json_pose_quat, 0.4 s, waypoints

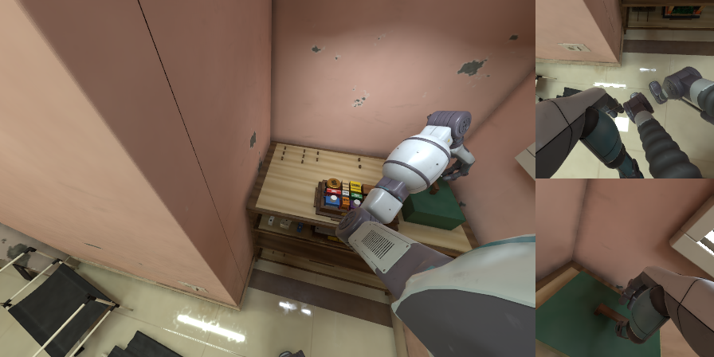R 411 -855 917, 0 1 -100, -57 -82 -1, 34, tips 21 31 153, 34 85 155, 9 85 155. L 74 144 673, -78 -5 -63, -63 -3 78, 119, tips 21 14 152, 30 -130 154, 6 -130 154. Base. Camera 169 -28 1477, 62 -24 -75, -36 -93 0
{"right": {"position": [0.411, -0.855, 0.917], "rotation": [0.003, -0.953, 0.301, -0.001], "gripper": 0.034, "thumb": [0.021, 0.031, 0.153], "index": [0.034, 0.085, 0.155], "middle": [0.009, 0.085, 0.155]}, "left": {"position": [0.074, 0.144, 0.673], "rotation": [0.315, 0.654, -0.622, -0.294], "gripper": 0.119, "thumb": [0.021, 0.014, 0.152], "index": [0.030, -0.130, 0.154], "middle": [0.006, -0.130, 0.154]}, "base": [0.000, 0.000, 0.000]}

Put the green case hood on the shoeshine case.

{"right": {"position": [0.411, -0.855, 0.902], "rotation": [-0.002, -0.952, 0.306, -0.001], "gripper": 0.031, "thumb": [0.021, 0.034, 0.153], "index": [0.034, 0.083, 0.155], "middle": [0.009, 0.083, 0.155]}}
